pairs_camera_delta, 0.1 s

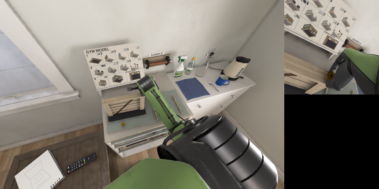R -1 -14 721, 1 61 79, -5 -79 61, 13, tips 14 27 125, 16 65 126, 7 45 69, -10 42 61. Base. Head -33 52. Camera 791, 0 -62 -79

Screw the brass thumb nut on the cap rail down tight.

position x=+0 y=+0 z=+0 rotation rx=+0.0 ry=+0.1 rz=+0.0 grip=+1 thumb thumb_x=+3 thumb_y=-2 thumb_z=-1 index index_x=-2 index_y=+2 index_z=-1 middle middle_x=+0 middle_y=+0 middle_z=-1 ring ring_x=+0 ring_y=+0 ring_z=-1 | base forward=+0 left=+0 turn_left=+0.0
